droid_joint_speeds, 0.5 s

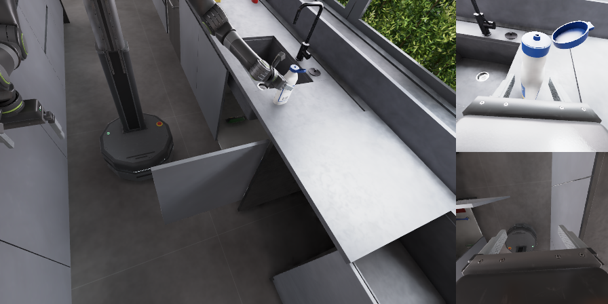R joints 46 10 66 12 -111 7, 641 -233 1099, 0 0 -100, 0 -100 0, 110. L joints 28 36 45 -28 -74 93, 507 714 1039, -10 86 -50, 99 11 0, 72. Torso joints 945. Camera 1185 46 1675, -49 33 -81, 37 92 15

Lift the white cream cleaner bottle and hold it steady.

[0.00, 0.00, 0.00, 0.00, 0.00, 0.00, 0.00, 0.11, 0.01, -0.34, -0.05, 0.23, 0.09, 0.34, 0.000]
